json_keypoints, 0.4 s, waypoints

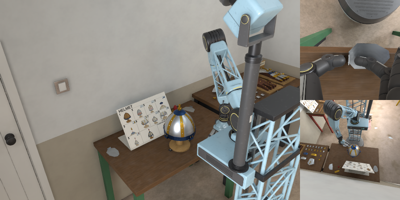R 371 -203 7, 0 6 -100, 1 100 6, 19, tips 0 -22 158, 30 116 164, 0 20 160, -30 122 159. Base. Camera -583 1009 1200, 73 -48 -49, -58 -81 -6
{"arm": {"points": [371.3, -210.4, 127.1, 371.1, -222.4, 6.2, 371.6, -183.8, 8.5], "thumb": [0.0, -22.4, 157.7], "index": [30.3, 115.9, 164.4], "middle": [0.0, 19.6, 160.2], "ring": [-30.3, 122.5, 159.0]}, "base": [0.0, 0.0, 0.000]}

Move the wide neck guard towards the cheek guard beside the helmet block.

{"arm": {"points": [388.8, -211.7, 164.2, 392.7, -228.1, 43.8, 392.3, -189.9, 44.7], "thumb": [0.0, -22.3, 157.7], "index": [30.3, 121.5, 159.4], "middle": [0.0, 19.7, 160.1], "ring": [-30.3, 125.3, 156.3]}}
